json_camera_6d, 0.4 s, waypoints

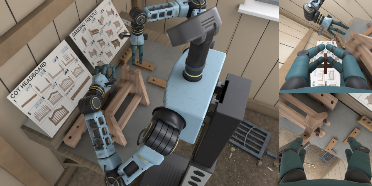R -18 -208 1271, -5 67 74, -9 -74 67, 111, tips 19 -64 131, 19 63 131, -19 64 131, -19 -64 131. L -137 -107 1062, 23 -69 69, 43 71 56, 0, tips 19 8 131, 19 -8 131, -19 -10 128, -19 11 128. Base. Camera 1201, 0 -60 -80
{"right": {"position": [-0.018, -0.208, 1.271], "rotation": [-0.994, 0.039, -0.099, -0.095, -0.740, 0.665], "gripper": 0.111, "thumb": [0.019, -0.064, 0.131], "index": [0.019, 0.063, 0.131], "middle": [-0.019, 0.064, 0.131], "ring": [-0.019, -0.064, 0.131]}, "left": {"position": [-0.137, -0.107, 1.062], "rotation": [0.871, -0.168, -0.462, 0.433, 0.708, 0.558], "gripper": 0.000, "thumb": [0.019, 0.008, 0.131], "index": [0.019, -0.008, 0.131], "middle": [-0.019, -0.010, 0.128], "ring": [-0.019, 0.011, 0.128]}, "base": [0.000, 0.000, 0.000]}

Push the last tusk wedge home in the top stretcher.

{"right": {"position": [0.102, -0.194, 1.395], "rotation": [-0.957, 0.227, -0.180, -0.287, -0.658, 0.696], "gripper": 0.112, "thumb": [0.019, -0.064, 0.132], "index": [0.019, 0.064, 0.131], "middle": [-0.019, 0.064, 0.131], "ring": [-0.019, -0.064, 0.131]}, "left": {"position": [-0.136, 0.048, 1.004], "rotation": [0.560, -0.399, -0.727, 0.746, 0.624, 0.232], "gripper": 0.000, "thumb": [0.019, 0.008, 0.131], "index": [0.019, -0.008, 0.132], "middle": [-0.019, 0.005, 0.120], "ring": [-0.019, -0.005, 0.121]}, "base": [0.000, 0.000, 0.000]}
